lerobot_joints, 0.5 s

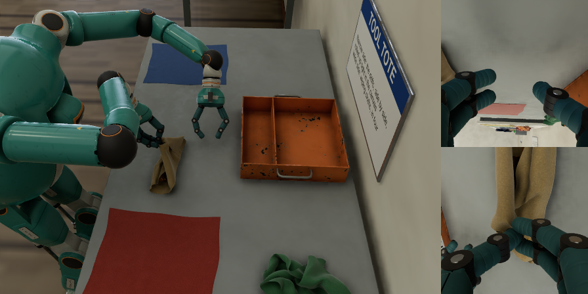R joints 109 38 -82 126 66 -91 -66, 403 -2 101, 44 0 -90, -90 0 -44, 0, tips 0 -1 144, 12 6 146, -12 7 146. L joints 79 56 -61 82 -66 59 30, 557 88 50, 0 -67 -74, 100 0 0, 36, tips 0 27 146, 12 -26 146, -12 -26 146. Torso joints 440. Base. Camera 633 -927 1022, -3 70 -71, 100 4 0
{"right_j1.pos": 109.3, "right_j2.pos": 37.8, "right_j3.pos": -82.4, "right_j4.pos": 126.4, "right_j5.pos": 66.2, "right_j6.pos": -90.5, "right_j7.pos": -66.1, "right_grip.pos": 0, "right_thumb_x.pos": 0.0, "right_thumb_y.pos": -1.4, "right_thumb_z.pos": 143.9, "right_index_x.pos": 11.5, "right_index_y.pos": 5.9, "right_index_z.pos": 146.1, "right_middle_x.pos": -11.5, "right_middle_y.pos": 6.7, "right_middle_z.pos": 145.6, "left_j1.pos": 78.7, "left_j2.pos": 55.7, "left_j3.pos": -61.0, "left_j4.pos": 82.1, "left_j5.pos": -65.7, "left_j6.pos": 59.5, "left_j7.pos": 30.4, "left_grip.pos": 29, "left_thumb_x.pos": 0.0, "left_thumb_y.pos": 27.0, "left_thumb_z.pos": 145.6, "left_index_x.pos": 11.5, "left_index_y.pos": -25.9, "left_index_z.pos": 146.5, "left_middle_x.pos": -11.5, "left_middle_y.pos": -26.3, "left_middle_z.pos": 146.3, "t1.pos": 440.1, "forward.pos": 0.0, "left.pos": 0.0, "turn_left.pos": 0.0}

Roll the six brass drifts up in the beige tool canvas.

{"right_j1.pos": 108.5, "right_j2.pos": 30.9, "right_j3.pos": -90.1, "right_j4.pos": 133.4, "right_j5.pos": 52.0, "right_j6.pos": -98.8, "right_j7.pos": -52.4, "right_grip.pos": 0, "right_thumb_x.pos": 0.0, "right_thumb_y.pos": 24.7, "right_thumb_z.pos": 125.0, "right_index_x.pos": 11.5, "right_index_y.pos": -17.1, "right_index_z.pos": 133.2, "right_middle_x.pos": -11.5, "right_middle_y.pos": -14.7, "right_middle_z.pos": 133.9, "left_j1.pos": 78.6, "left_j2.pos": 55.7, "left_j3.pos": -61.0, "left_j4.pos": 82.1, "left_j5.pos": -65.7, "left_j6.pos": 59.5, "left_j7.pos": 30.4, "left_grip.pos": 28, "left_thumb_x.pos": 0.0, "left_thumb_y.pos": 26.7, "left_thumb_z.pos": 145.5, "left_index_x.pos": 11.5, "left_index_y.pos": -26.0, "left_index_z.pos": 146.4, "left_middle_x.pos": -11.5, "left_middle_y.pos": -26.4, "left_middle_z.pos": 146.3, "t1.pos": 440.1, "forward.pos": 0.0, "left.pos": 0.0, "turn_left.pos": 0.0}
